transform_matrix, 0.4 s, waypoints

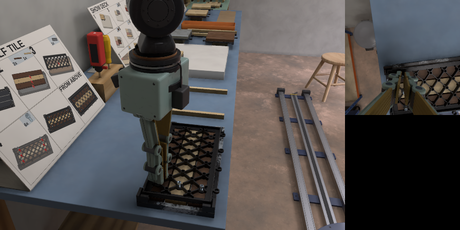R 701 286 24, 1 0 -100, -26 -97 0, 8. Camera 563 777 452, 18 -85 -50, -98 -21 -1
matrix: 0.965 -0.261 0.008 0.701 -0.261 -0.965 0.002 0.286 0.007 -0.005 -1.000 0.024; gripper: 0.008

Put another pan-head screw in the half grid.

matrix: 0.965 -0.261 0.006 0.701 -0.261 -0.965 0.002 0.286 0.005 -0.003 -1.000 0.018; gripper: 0.000
